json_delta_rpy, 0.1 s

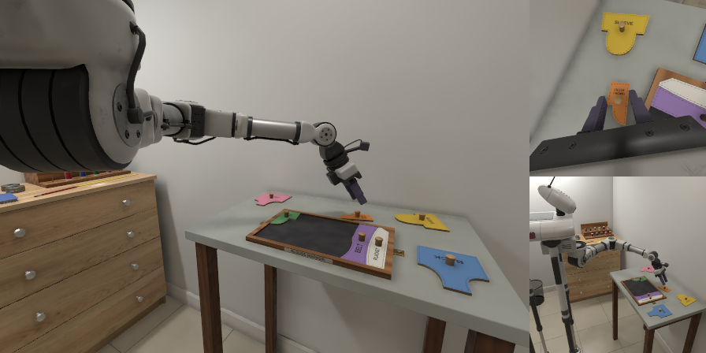R 876 -99 69, 36 -39 -85, -74 -68 0, 40. Base. Camera 168 -293 282, 77 60 -21, 61 -79 -1

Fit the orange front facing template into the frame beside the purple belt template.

{"arm": {"position": {"x": 0.7, "y": 0.1, "z": -2.6}}}
